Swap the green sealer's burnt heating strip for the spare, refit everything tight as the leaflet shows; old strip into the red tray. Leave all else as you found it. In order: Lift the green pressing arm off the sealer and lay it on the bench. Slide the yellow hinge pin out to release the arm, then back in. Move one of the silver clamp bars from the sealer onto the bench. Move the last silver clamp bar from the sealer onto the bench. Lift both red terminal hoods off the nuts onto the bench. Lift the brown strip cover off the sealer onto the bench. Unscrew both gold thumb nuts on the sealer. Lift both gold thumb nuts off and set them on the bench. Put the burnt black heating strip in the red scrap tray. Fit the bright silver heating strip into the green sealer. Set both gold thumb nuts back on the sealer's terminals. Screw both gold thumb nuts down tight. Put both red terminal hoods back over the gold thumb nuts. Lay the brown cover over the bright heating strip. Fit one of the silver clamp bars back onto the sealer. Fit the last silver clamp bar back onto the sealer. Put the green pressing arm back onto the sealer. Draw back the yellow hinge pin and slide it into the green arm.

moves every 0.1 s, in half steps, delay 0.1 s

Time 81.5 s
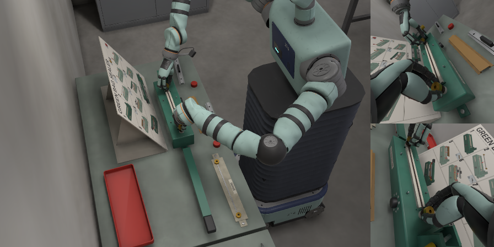C550 R475790544501600501450501414014t513526604i518552606m504553605e507692611 L490789491499600499549499413015t511474604i518446605m503448605e559740427

R500496500498470502500e500494472 L502496502500468500500
R500496502500468500500e496504483 L501498504500468500500
R500496502502468500500e496506487 L501498504500468500500t504492498
R500496502502462500500 L502498502500460500500t504491497
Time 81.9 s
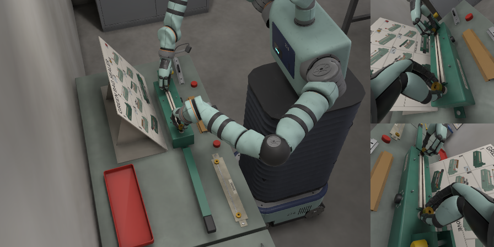C550 R475789544501600500473500404014t514524604i518551606m504552605e508689604 L490789491500600499570500428015t511474605i518446605m503448605e560738425

R500496502500434500500 L502498502500432500500
R500496500498404500500 L502498502500406500500
R500498502500390500500 L501498504500392500500t503492498i499505498
R500498502500388500500 L501498504500386502500
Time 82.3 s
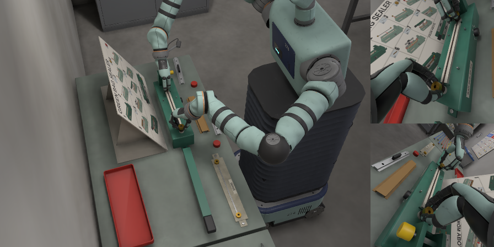C550 R475789544500600500523500403014t514524604i518551606m504552605e505693599 L491789491500600499595499470015t512474604i518446605m503448605e559737426

R500498500500388500500 L500496502498386502500
R500498500500386500500 L500496502498386502500e432478576
R500496500500386500500t497510498m500499500 L500498502498386502500e432452586
R500496498500394500500 L500496500498394502500
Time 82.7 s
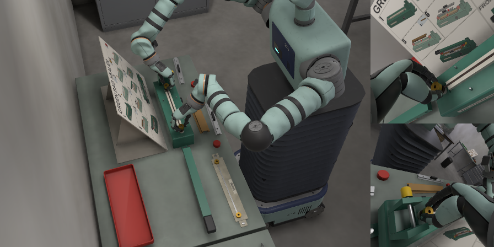C550 R475789545501600500593499463014t514525604i518551606m504552605e502706582 L490790491500600500579500562015t512474604i517446605m503448605e543731443

R501494496500434500500 L502490500496434499500
R502490496e500514488 L502488500498476500500
R504490497502496502500e498506500
Re498508500 L502492498
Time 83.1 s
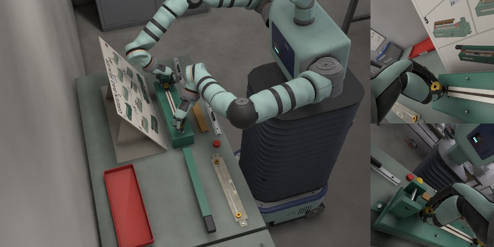C550 R474788545501600500600499502014t512526605i518551606m504554606e502709578 L490789491499600500548501588015t513474604i517446605m503448605e539726450

Rt501509497m500497498
R502496498
hold
R502496498500502500500 L502496500
